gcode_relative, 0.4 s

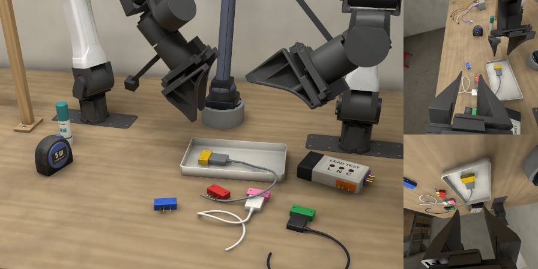R 197 -7 114, 2 62 -79, -100 1 -2, 51. L 303 130 240, 10 -80 -59, -93 13 -34, 36. Camera 1087 266 554, -85 -25 -47, -27 96 -2

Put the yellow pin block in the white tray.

T1 G91 G1 X-1.7 Y-2.9 Z-1.5 A-0.8 B0.4 C0.1 S51.0
